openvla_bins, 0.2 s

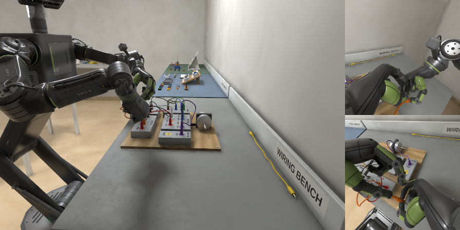R -154 3 806, -48 45 76, 86 39 31, 0, tips 18 35 106, 22 55 108, 6 45 63, -10 42 56, -22 42 51. L -126 -69 797, -22 89 -39, -93 -7 36, 23, tips 15 -28 124, 24 -65 125, 6 -66 125, -10 -41 66, -21 -39 60. Base. Camera 407, 0 -94 -33

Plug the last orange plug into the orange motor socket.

136 114 127 144 129 148 1 128 128 128 128 128 128 128 128 128 128 128 128 128 128 128 130 133 135 128 128 128 61 128 128 128 128 128 128 128 128 128 128 128 128 128 128 128 128 128 128
